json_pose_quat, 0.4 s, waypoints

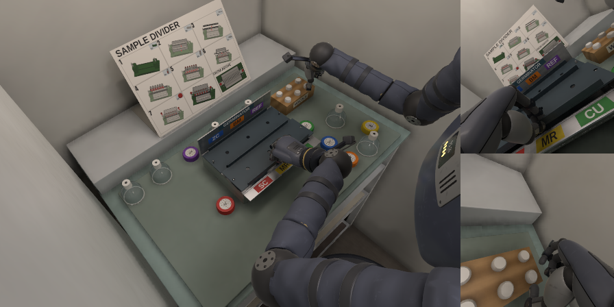R 431 -562 77, 0 0 -100, 26 -96 0, 23, tips 17 21 106, 17 73 108, 6 43 74, -10 40 66, -22 39 60. L 415 -182 102, 34 -13 -93, -85 39 -36, 0, tips 14 -41 124, 23 -52 126, 6 -53 125, -10 -43 56, -20 -38 54. Base. Camera 294 348 836, 29 -53 -80, -91 -40 -6
{"right": {"position": [0.431, -0.562, 0.077], "rotation": [0.001, -0.991, -0.133, 0.001], "gripper": 0.023, "thumb": [0.017, 0.021, 0.106], "index": [0.017, 0.073, 0.108], "middle": [0.006, 0.043, 0.074], "ring": [-0.010, 0.040, 0.066], "little": [-0.022, 0.039, 0.060]}, "left": {"position": [0.415, -0.182, 0.102], "rotation": [0.109, -0.532, 0.827, -0.146], "gripper": 0.000, "thumb": [0.014, -0.041, 0.124], "index": [0.023, -0.052, 0.126], "middle": [0.006, -0.053, 0.125], "ring": [-0.010, -0.043, 0.056], "little": [-0.020, -0.038, 0.054]}, "base": [0.000, 0.000, 0.000]}

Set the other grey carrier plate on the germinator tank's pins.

{"right": {"thumb": [0.017, 0.020, 0.106], "index": [0.016, 0.073, 0.108], "little": [-0.021, 0.039, 0.059]}, "left": {"position": [0.416, -0.182, 0.092], "rotation": [0.110, -0.532, 0.827, -0.147], "thumb": [0.021, -0.074, 0.106], "index": [0.019, -0.033, 0.116], "middle": [0.005, -0.036, 0.115]}, "base": [0.000, 0.000, 0.001]}
